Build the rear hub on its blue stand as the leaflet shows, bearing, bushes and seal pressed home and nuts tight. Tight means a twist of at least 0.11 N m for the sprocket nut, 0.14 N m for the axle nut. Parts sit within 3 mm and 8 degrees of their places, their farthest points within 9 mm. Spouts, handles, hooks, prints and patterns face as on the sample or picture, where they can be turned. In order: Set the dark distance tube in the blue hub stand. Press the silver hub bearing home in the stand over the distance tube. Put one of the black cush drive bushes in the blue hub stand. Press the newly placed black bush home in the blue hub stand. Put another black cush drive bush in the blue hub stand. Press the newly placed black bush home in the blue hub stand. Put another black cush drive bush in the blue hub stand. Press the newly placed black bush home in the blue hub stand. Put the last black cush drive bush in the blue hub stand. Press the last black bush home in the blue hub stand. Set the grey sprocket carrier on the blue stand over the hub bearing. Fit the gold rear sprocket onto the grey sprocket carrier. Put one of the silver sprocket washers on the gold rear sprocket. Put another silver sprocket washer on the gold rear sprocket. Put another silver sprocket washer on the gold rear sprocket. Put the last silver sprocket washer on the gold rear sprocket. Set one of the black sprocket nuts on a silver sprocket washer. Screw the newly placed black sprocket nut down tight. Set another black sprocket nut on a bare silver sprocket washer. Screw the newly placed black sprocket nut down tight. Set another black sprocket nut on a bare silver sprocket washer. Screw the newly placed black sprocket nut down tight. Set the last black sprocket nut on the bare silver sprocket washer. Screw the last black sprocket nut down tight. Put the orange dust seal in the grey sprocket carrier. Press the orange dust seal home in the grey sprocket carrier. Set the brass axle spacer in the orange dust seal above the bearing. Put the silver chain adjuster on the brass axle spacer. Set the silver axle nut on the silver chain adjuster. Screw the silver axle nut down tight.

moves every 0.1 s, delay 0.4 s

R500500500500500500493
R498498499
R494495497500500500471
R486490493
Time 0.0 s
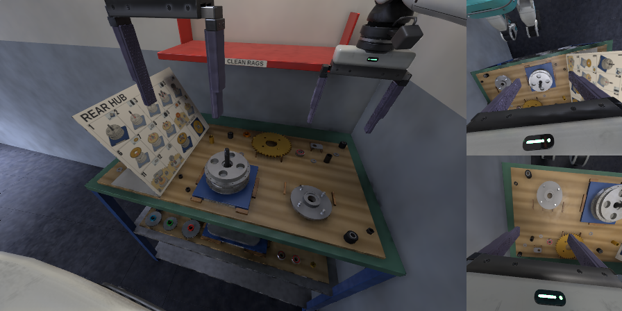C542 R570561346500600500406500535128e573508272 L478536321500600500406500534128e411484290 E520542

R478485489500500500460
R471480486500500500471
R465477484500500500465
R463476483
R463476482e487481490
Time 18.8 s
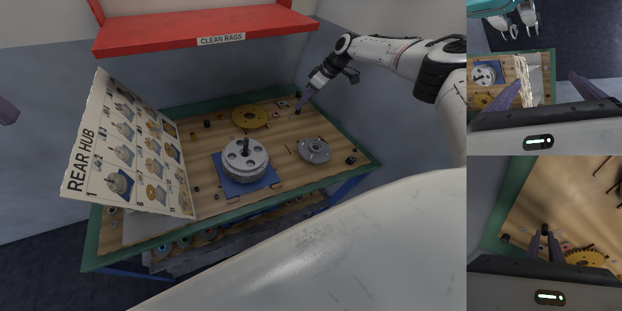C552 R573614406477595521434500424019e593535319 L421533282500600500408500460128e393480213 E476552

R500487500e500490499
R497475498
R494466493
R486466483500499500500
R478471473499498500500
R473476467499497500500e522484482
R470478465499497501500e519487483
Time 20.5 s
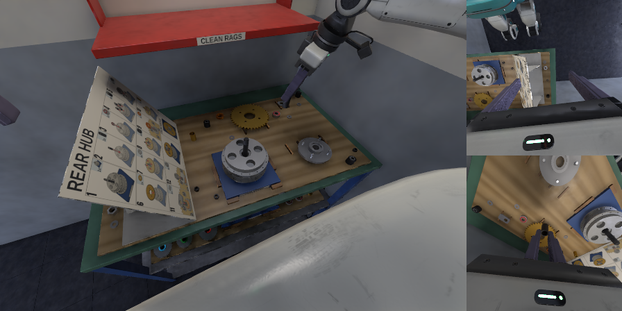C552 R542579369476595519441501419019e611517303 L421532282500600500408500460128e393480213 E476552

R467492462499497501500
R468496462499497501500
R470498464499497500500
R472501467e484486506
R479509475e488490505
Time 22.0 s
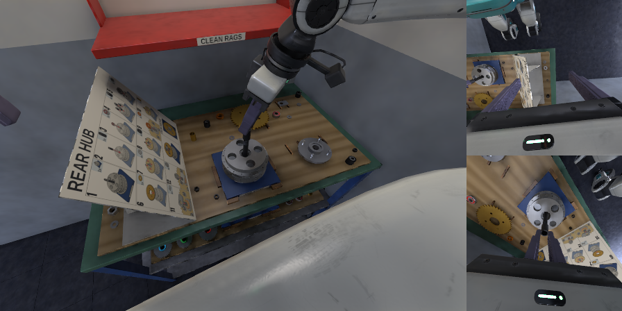C552 R509576331473595516448500414019e601506308 L421533282500600500408500460128e393480213 E476552

R501508501
R500511500
R500518499
R500524500
R500527501e497506504
R500527500e496505504
R500525500
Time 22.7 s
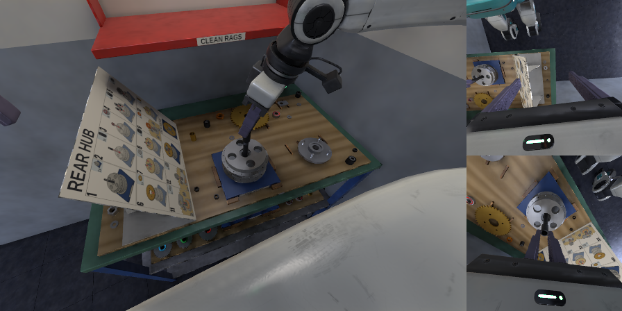C552 R509580331473595516448500414019e601509309 L421533282500600500408500460128e393480213 E476552

R500521500
R500515500
R500509500
R500504500e500506502
hold
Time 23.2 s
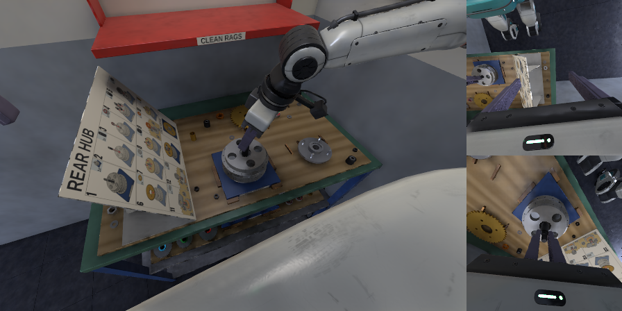C552 R509595331473595516448500414019e599512311 L421532282500600500408500460128e393480213 E476552

hold
hold
R500500500500500500510
R500500500500500500507
hold
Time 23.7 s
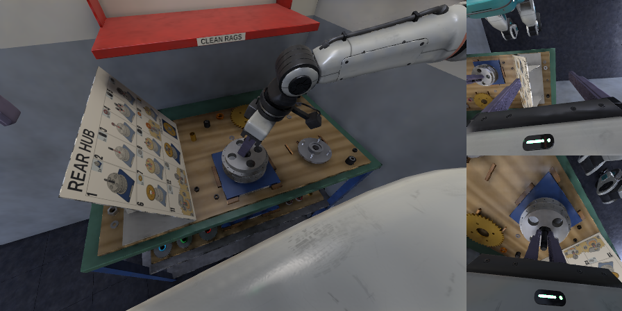C552 R509598331473595516448500414019e599515312 L421533282500600500408500460128e393480213 E476552

hold
hold
hold
hold
hold
hold
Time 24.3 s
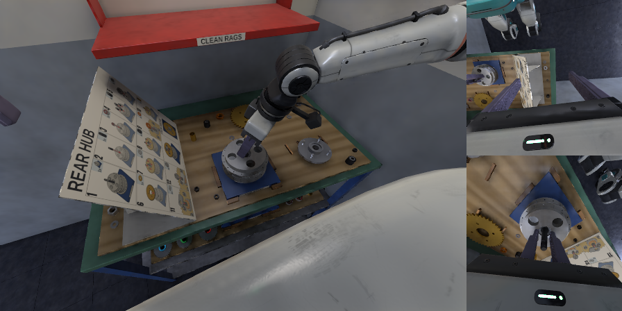C552 R509598331473595516448500414026e599515312 L421533282500600500408500460128e393480213 E476552

R500493500
R500485500
R500473500
R501464502
R506463511500499500500
R512469522501499501508
R519482534501499502500e515505490
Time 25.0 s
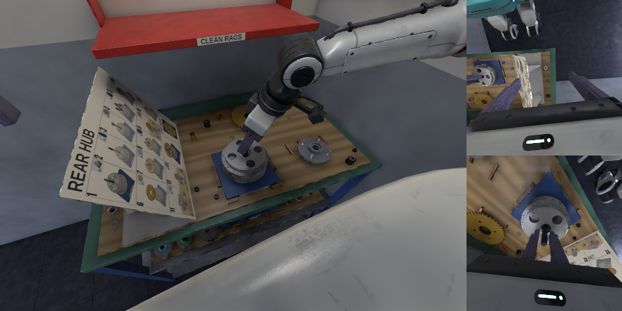C552 R509592331473595516448500414026e600513311 L421533282500600500408500460128e393480213 E476552

R523497543501499503500e515509491
R524507547502498503500
R525513546503498503506
R524519544502499503500
R523524543502499503500
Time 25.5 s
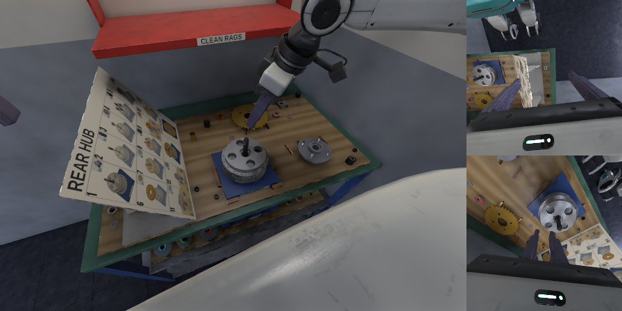C552 R517578345470594517450499413034e607513306 L421533282500600500408500460128e393480213 E476552

R522526542503499503500
R522526541503499503500
R522525541503499503500e494508507
R522525542502499503500e490509510
R522526542502498503500e486512513
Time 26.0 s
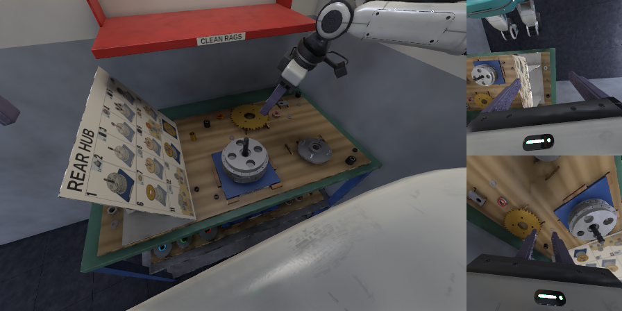C552 R530589370463591519453499412040e610522306 L421533282500600500408500460128e393480213 E476552

R521527540503498503500e484514514
R518526535503499503500
R514526529502500502507
R508526519
R503524509501500500500
